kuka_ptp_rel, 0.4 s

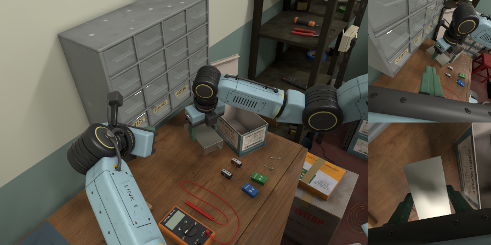R joints 49 -15 -19 55 -3 -100 46, 568 -36 938, 14 -8 -99, -39 -92 2, 69. L joints 50 39 -31 83 -83 73 -50, 560 185 1108, 25 -81 -53, -96 -30 0, 0. Torso joints 376. Camera 144 516 1573, 51 -56 -65, -77 -63 -7

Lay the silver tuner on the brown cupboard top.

R: PTP_REL {A1 -0.61, A2 -0.42, A3 -1.24, A4 -11.33, A5 0.32, A6 11.69, A7 1.51}
R: GRIP(59.5)
L: PTP_REL {A1 -0.14, A2 0.01, A3 0.02, A4 -0.05, A5 0.02, A6 -0.06, A7 -0.17}
SET_torso({t1 1.2})
